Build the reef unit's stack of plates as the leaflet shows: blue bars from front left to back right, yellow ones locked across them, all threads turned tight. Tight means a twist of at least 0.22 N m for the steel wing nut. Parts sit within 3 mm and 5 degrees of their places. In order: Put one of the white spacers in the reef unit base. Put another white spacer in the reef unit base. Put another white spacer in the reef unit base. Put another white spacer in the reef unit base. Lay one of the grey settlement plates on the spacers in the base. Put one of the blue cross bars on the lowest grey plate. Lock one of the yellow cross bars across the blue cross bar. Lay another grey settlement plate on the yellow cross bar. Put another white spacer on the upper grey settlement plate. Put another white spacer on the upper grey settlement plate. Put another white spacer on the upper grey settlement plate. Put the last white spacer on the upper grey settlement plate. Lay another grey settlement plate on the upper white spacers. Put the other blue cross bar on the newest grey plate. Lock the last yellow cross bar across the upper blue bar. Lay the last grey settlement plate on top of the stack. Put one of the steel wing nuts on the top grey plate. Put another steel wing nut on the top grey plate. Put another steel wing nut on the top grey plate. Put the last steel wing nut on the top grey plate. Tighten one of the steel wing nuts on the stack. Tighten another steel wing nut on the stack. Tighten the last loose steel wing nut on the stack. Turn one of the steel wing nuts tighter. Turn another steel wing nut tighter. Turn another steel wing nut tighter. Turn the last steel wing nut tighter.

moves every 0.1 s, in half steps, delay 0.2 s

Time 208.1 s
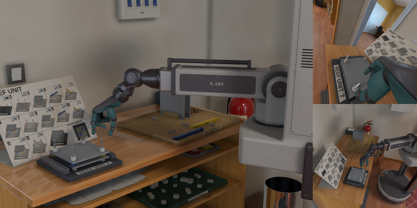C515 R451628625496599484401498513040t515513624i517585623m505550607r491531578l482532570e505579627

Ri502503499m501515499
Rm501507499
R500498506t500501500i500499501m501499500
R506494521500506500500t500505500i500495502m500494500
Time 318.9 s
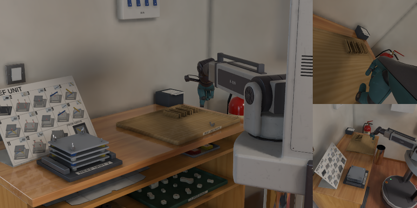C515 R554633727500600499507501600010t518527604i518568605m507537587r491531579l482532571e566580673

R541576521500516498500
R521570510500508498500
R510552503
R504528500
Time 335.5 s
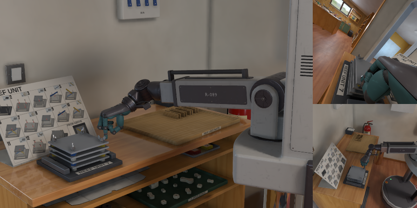C515 R455634625475594479412469465000t522546580i518550619m506537587r491531578l482529564e514591632

R471500488
R470500502
R473500514i499504502
R480500525
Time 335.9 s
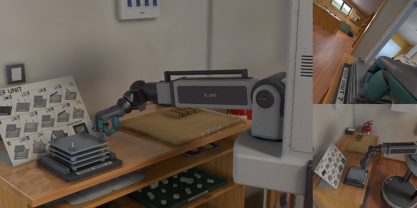C515 R451634621475595479412469464000t522546580i518546618m506537587r491531578l482529564e510591628

R494502532
R507502535
R522500528
R531500518
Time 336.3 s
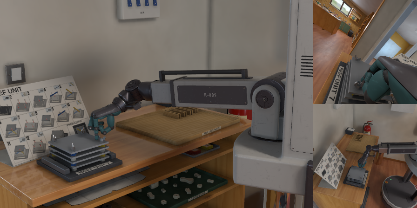C515 R447634626475594479412469464000t522546580i518551620m506537587r491531578l482529564e506591632

R534500505
R533500494
R527500482
R518502471
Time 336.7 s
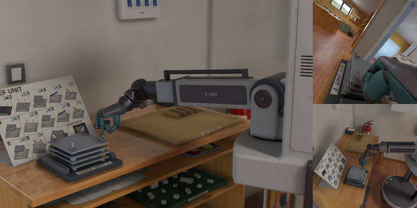C515 R452634629475594479412469464000t522546580i517553620m506537587r491531578l482529564e510591635

R507502466i500499500
R492500467
R480500474
R471500484
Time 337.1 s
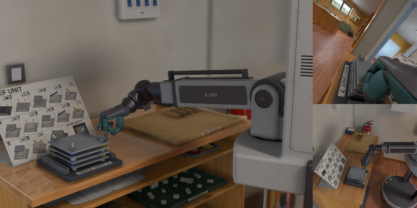C515 R455635624475594479412469465000t522546580i518550619m506536587r491531578l482529564e514591631

R470500500
R471500512i500502501
R480502523
R492502529
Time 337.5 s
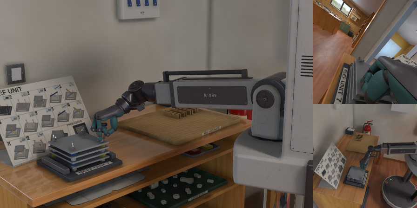C515 R449634622475595479412469464000t522545580i518548619m506536587r491531578l482529564e509591629

R506500531
R516500527
hold
R508500505
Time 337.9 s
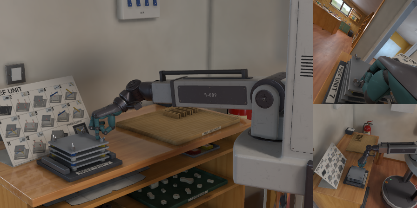C515 R447635626475594479412469464000t522545580i518550620m506536587r491531578l482529564e506591633

hold
hold
hold
R516500505
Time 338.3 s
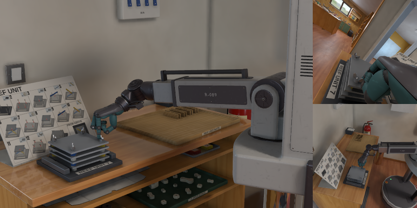C515 R448635628475594479412469464000t522546580i518552620m506536587r491531578l482529564e508591635

R528500506
R532502498i500498499
R529502488
R522500476
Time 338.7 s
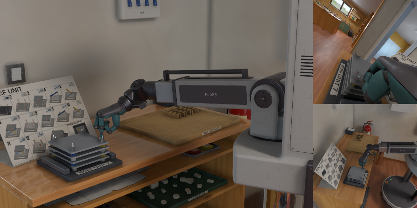C515 R451635629475594479412469464000t522546580i518553620m506536587r491531578l482529564e510591635

R511500467
R496500468
R484502471
R473502482
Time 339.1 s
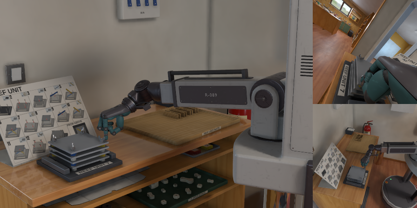C515 R455635624475594479412469465000t522545580i518549619m506536587r491531578l482529564e514591631

R468500496
R471500508
R476500520
R488500529i500502501
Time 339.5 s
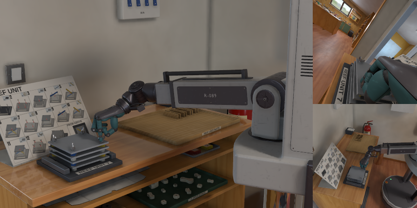C515 R449635621475595479412469464000t522545580i518547618m506536587r491531578l482529564e509591628

R499502534
R514500531
R526500524
R533500511
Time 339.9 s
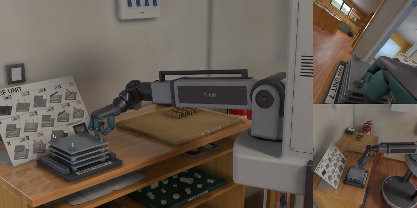C515 R447635627475594479412469464000t522545580i518551620m506536587r491531578l482529564e506591633

R534502499
R531502486i500498499
R524500478
R512500469
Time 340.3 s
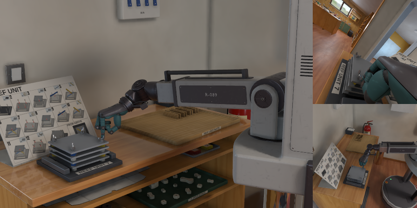C515 R453635629475594479412469464000t522546580i518553620m506536587r491531578l482529564e511591635

R499500466
R486500471
R476502478
R471502492
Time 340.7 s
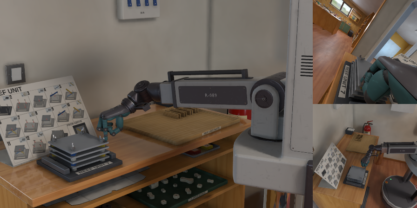C515 R455635624475594479412469465000t522545580i518549619m506536587r491531578l482529564e514591630

R470500504
R475500518
R484500527
R498500532i500501500
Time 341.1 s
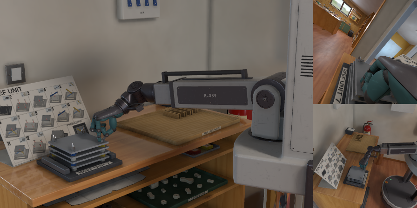C515 R449635621475595479412469464000t522545580i518547618m506536587r491531578l482529564e508591629

R510502533
R522502526i500499500
R531500514
R534500501
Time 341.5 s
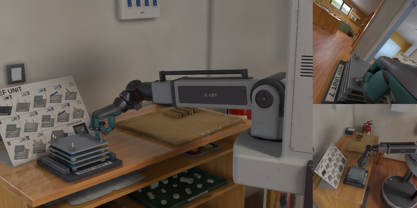C515 R447635628475594479412469464000t522546580i518551620m506536587r491531578l482529564e506591634

R531500492i501497499
R521500492
hold
hold
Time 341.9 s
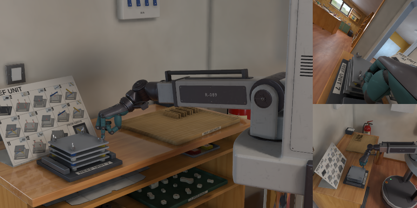C515 R453635628475594479412469465000t522546580i517555621m506536587r491531578l482529564e512591634

hold
R502498498i500497499
R498492502
R498476504
R493460508
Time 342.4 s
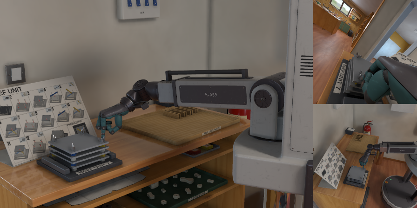C515 R453635629475595479412469465000t522546580i517555621m506536587r491531578l482529564e512591634

R470464530
R444476552
R431492563
R433504561
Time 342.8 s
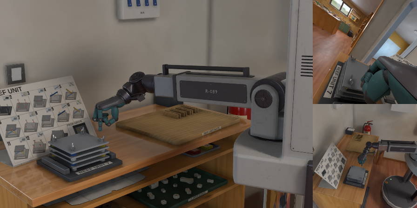C515 R448628633475595479412469464000t522546580i517553620m506536587r491531578l482529564e509586638

R448510548
R468512532
R487508515
hold
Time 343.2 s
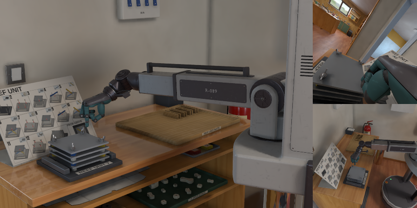C515 R435628645476594478412469464000t522546580i517553620m506536587r491531578l482529564e494585650

hold
hold
hold
R500512500
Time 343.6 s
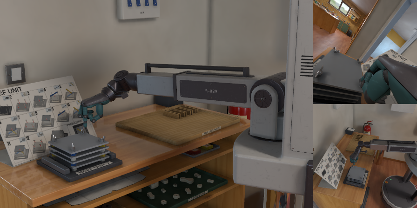C515 R434629646475594479412469464000t522546580i517553620m506536587r491531578l482529564e492586652

R500522500
R500524500500500502500
R500520498
R495512492
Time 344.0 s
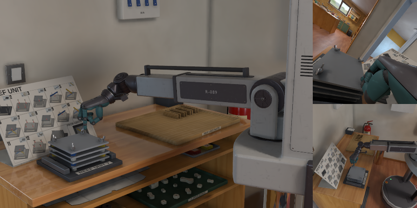C515 R433632646475594479412469464000t522546580i517553620m506536587r491531578l482529564e492588652

R485508483
R475508482
R470506494
R471500510
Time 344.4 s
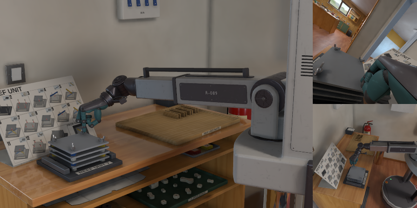C515 R431634644474594479412468464000t522545580i518548619m506536587r491531578l482529564e491590651

R478498520
R490500529
R501502534
R518500529
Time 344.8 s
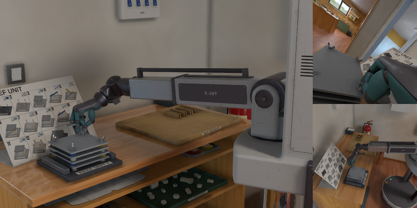C515 R425634646475594479412468464000t522546580i517551620m506536587r491531578l482529564e485591652

R529498520
R533500509
R532500496
R527500484
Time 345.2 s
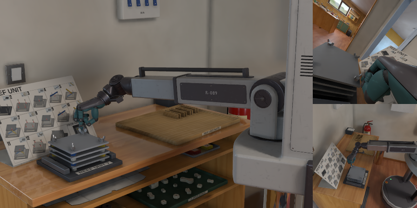C515 R429634652474594479412468464000t522546580i517553620m506536587r491531578l482529564e487591657

R522502476
R508502471
R496500468
R484500471
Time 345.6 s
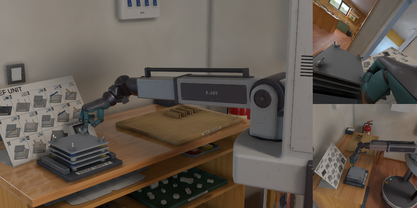C515 R434634649474594479412468464000t522546580i517552620m506536587r491531578l482529564e492591655

R473502480
R468502494
R469500506
R476500520
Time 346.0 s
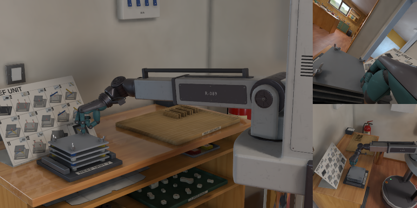C515 R430635644475594479412468464000t522545580i518548619m506536587r491531578l482529564e490591650

R486500529i500502501
R499502534
R512500531
R526500524
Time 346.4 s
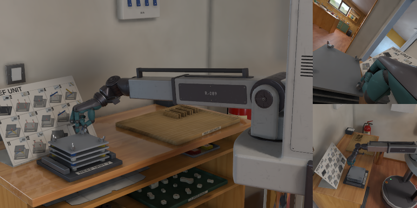C515 R425635648475594479412468464000t522546580i517552620m506536587r491531578l482529564e484591653

R535500513
R534500499i500499500
R529500488
R522502478i500501500
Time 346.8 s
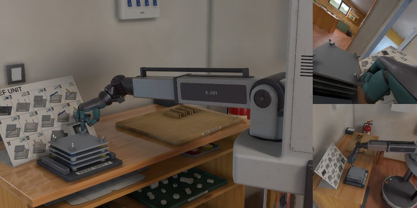C515 R430635652474594479412468464000t522546580i518552620m506536587r491531578l482529564e488591658

R510502471
R496500472
R488500473
R489502481i499503501
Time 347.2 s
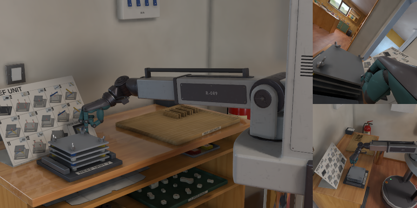C515 R434635647474594479412468465000t522546580i518550619m506536587r491531578l482529564e493591653

hold
R500500498
hold
R498500500
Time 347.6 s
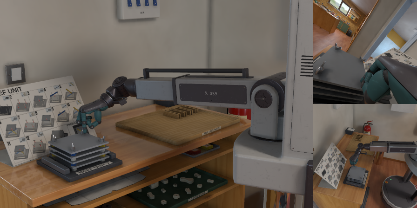C515 R432635644474594479412468464000t522545580i518548619m506536587r491531578l482529564e491591651

R488500497i500503501
R476500494
R472500502
R473500514
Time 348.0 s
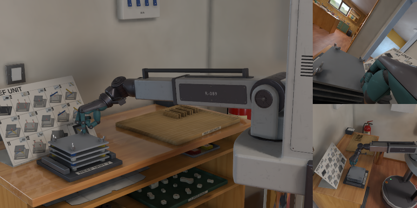C515 R431635644474594479412468464000t522545580i518547618m506536587r491531578l482529564e490591650

R482500525
R493500534i499503501
R507502535
R522500528
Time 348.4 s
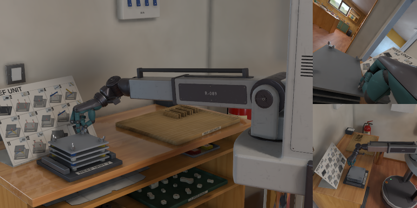C515 R425635647475594479412468464000t522546580i518550619m506536587r491531578l482529564e485591653

R531500516
R534500505
R533500492
R528500480i501497499
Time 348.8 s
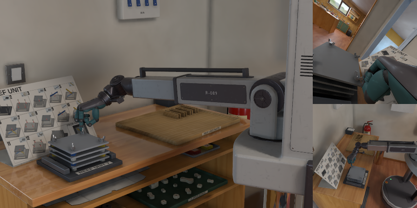C515 R430635652474594479412468464000t522546580i517553620m506536587r491531578l482529564e488591657

R516500471
R505502464
R490502467
R478502474
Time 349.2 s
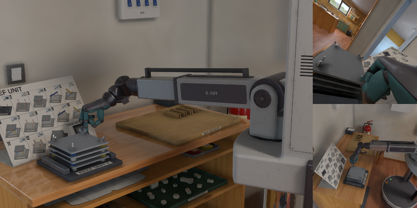C515 R434635648474594479412468465000t522546580i518550619m506536587r491531578l482529564e493591654

R471500486
R468500500
R473500514
R480500525
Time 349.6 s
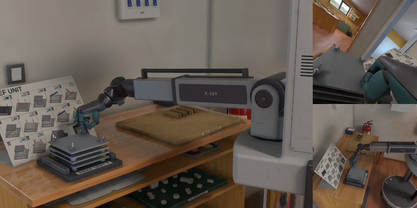C515 R430635644475594479412468464000t522546580i519546618m506536587r491531578l482529564e489591650

R492500531
R503502534
R520500530
R531500520
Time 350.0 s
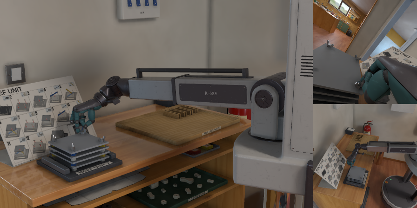C515 R425635649475594479412468464000t522546580i518551620m506536587r491531578l482529564e484591654

R534500507i500497499
R533500494
R529502482
R520502473i501497499
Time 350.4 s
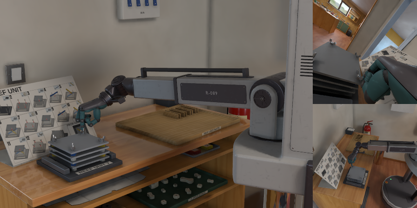C515 R430635652474594479412468464000t522546580i518554620m506536587r491531578l482529564e489591658

R507502464
R495500465
R482500475
R471500484
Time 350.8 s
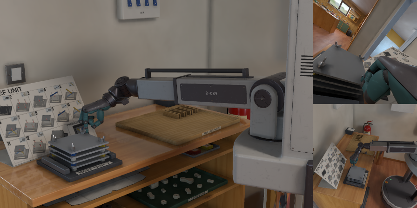C515 R434635647474594479412468465000t522546580i518549619m506536587r491531578l482529564e493592653

R470502500i499503501
R473502510i499504502
R485500509
hold
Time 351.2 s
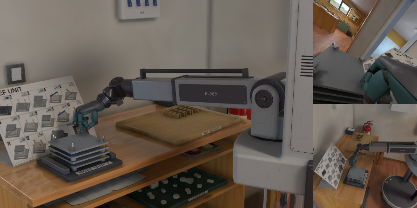C515 R429635644475594479412468464000t522546580i519546618m506536587r491531578l482529564e488592651

hold
R504500498
R506494494
R504478494
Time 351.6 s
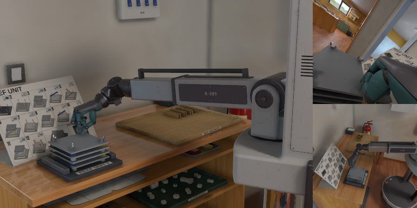C515 R427635645475594479412468464000t522546580i518548619m506536587r491531578l482529564e486592651

R499462492
R476464472
R452476448
R440490439
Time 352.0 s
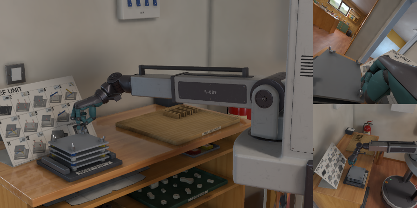C515 R426630643474594479412468464000t522546580i518550620m506536587r491531578l482529564e487588650

R442502440
R457508455
R474510472
R489508485
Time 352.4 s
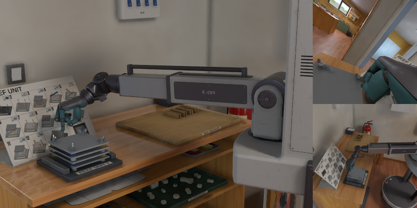C515 R415628631475594479412469464000t522546580i518550620m506536587r491531578l482529564e476585640

hold
hold
hold
R506510504
R506518504498502500500
